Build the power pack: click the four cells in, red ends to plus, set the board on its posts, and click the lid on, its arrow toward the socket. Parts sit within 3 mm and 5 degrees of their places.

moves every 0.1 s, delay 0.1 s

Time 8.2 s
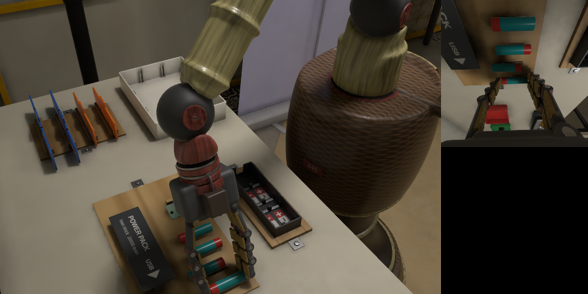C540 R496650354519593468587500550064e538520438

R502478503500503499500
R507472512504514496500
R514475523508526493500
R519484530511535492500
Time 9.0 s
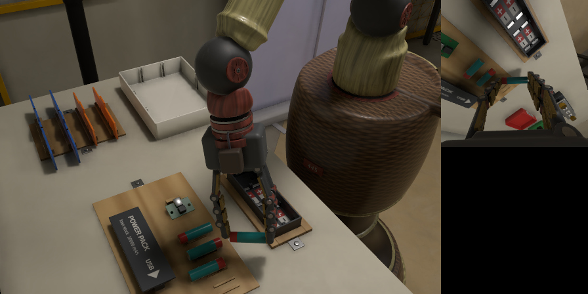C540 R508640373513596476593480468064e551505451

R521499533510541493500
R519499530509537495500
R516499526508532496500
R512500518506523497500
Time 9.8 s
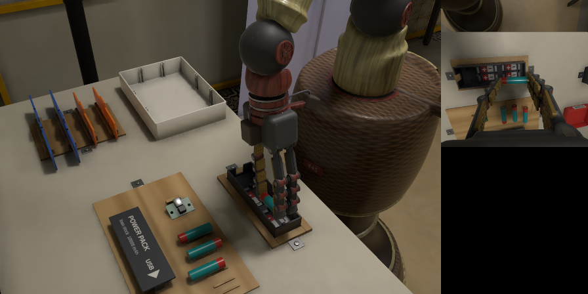C540 R518641388508598484548482414064e559499458

hold
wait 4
R507501505
R513504509
R513509510500499500500
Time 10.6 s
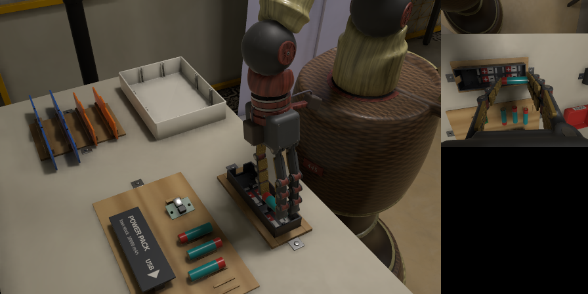C540 R522642390508598484548482414064e560498459

R510512508
R505512504
R501508501
R500503501
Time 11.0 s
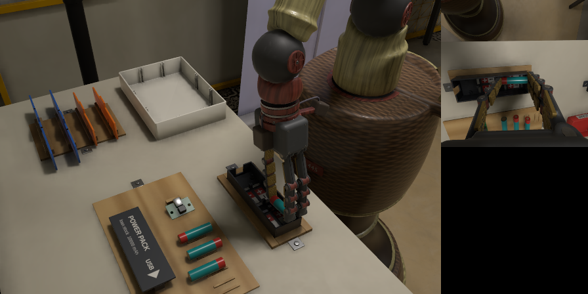C540 R523647391509598484548482414064e559500457

hold
hold
hold
R500499501500500500514
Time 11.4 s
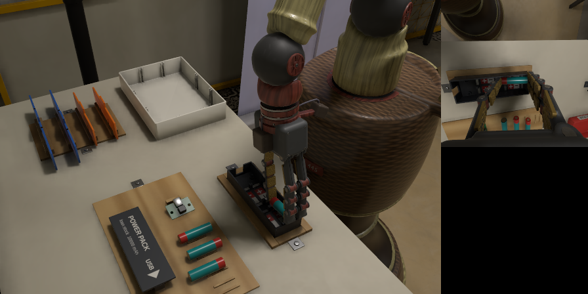C540 R523647391508598484548482414064e559500457

hold
hold
hold
hold
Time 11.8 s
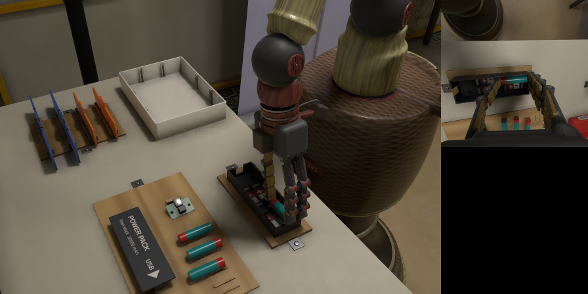C540 R523647391508598484548482414075e559500457

hold
R500497501
R499489501
R497480500500504499500
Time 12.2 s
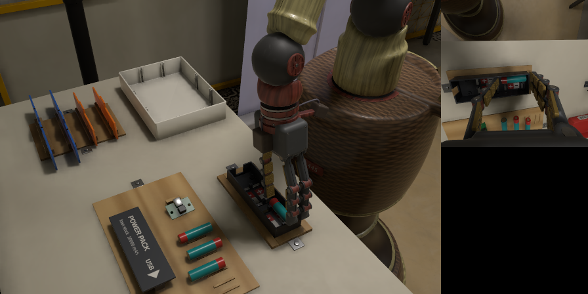C540 R523646391509598484548482414078e560500458

R486481495499517496500
R473487490500530493500
R465495487500538490500
R463498485500541489500
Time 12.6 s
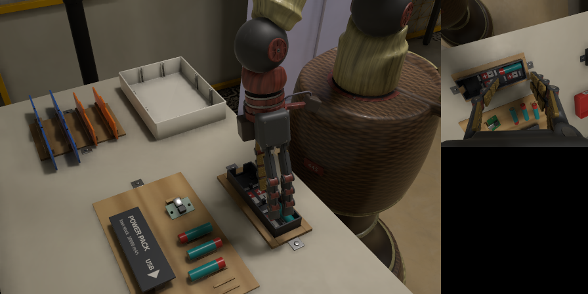C540 R513640387511597480510479403078e555500457

R464499486501541489500
R465498486501541489500
R465499486502541488500
R465498486502540487500
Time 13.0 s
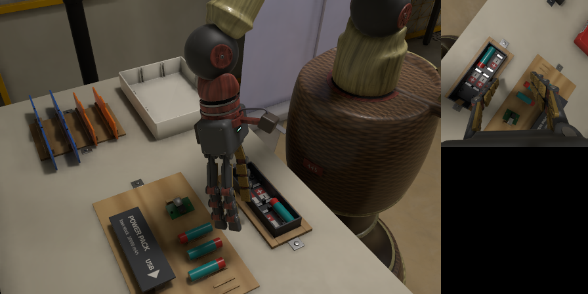C540 R497641380515595474447485416078e544504452

R469499488502535488500
R474499490501529490500
R482498493501520493500
R489497497500513496500
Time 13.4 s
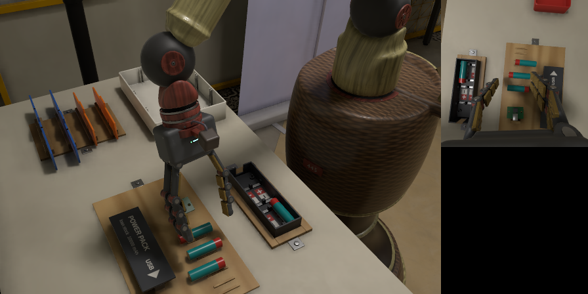C540 R486641375518594470415499447078e535509449

R496498499500506499500
hold
hold
R500499501
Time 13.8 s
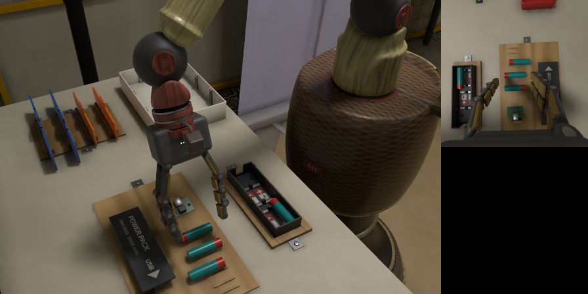C540 R485641374517593469413500451078e535509449

hold
hold
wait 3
R501505500499500499500
R502512498498501499500
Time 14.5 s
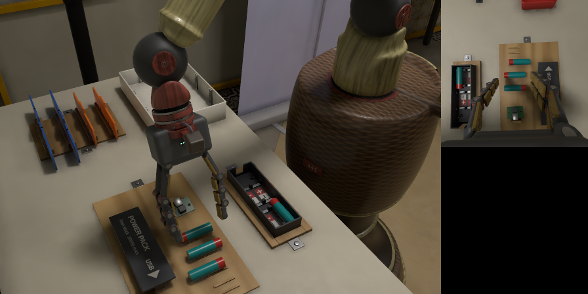C540 R485643374518593468413500452078e534510448

R503516496498501499500
R503516495498500499500
R503512496
R502507497
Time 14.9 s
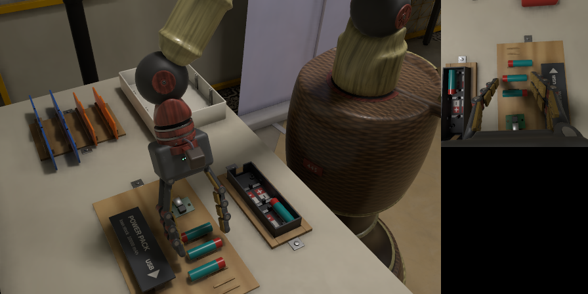C540 R486649372519592466412500452078e532514446

R502503499
R501500501
hold
hold
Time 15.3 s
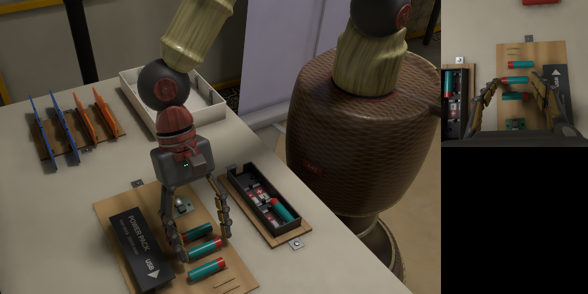C540 R486650372519592466412500452078e531514445

R500499501500500500476
hold
R500498501
hold
hold
